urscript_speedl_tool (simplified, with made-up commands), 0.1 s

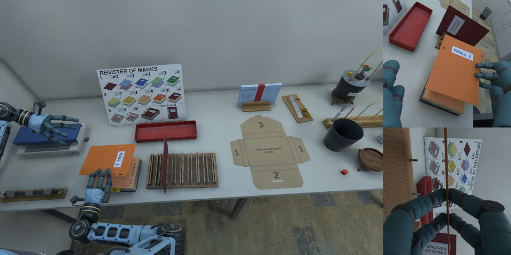R -382 774 341, 3 10 99, -6 -99 10, 0, tips 18 -5 129, 19 6 130, -19 6 130, -19 -4 131. L -518 669 478, 87 49 -6, 19 -43 -88, 112, tips 19 66 131, 19 -66 131, -19 -66 131, -19 66 131. Base. Camera 909, -3 81 58, 100 3 0

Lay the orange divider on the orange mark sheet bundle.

right: speedl(in_tool([0.008, -0.129, -0.013, -0.02, 0.03, 0.05]), a=5)
right: rq_move(255)
right: set_thumb([0.000, 0.000, 0.000])
right: set_index([0.000, 0.000, 0.000])
right: set_middle([0.000, 0.000, 0.000])
right: set_ring([0.000, 0.000, 0.000])
left: speedl(in_tool([-0.002, 0.000, -0.003, 0.00, 0.00, 0.00]), a=5)
left: rq_move(0)
left: set_thumb([0.000, 0.000, 0.000])
left: set_index([0.000, 0.000, 0.000])
left: set_middle([0.000, 0.000, 0.000])
left: set_ring([0.000, 0.000, 0.000])
set_base([0.000, 0.000, 0.00])
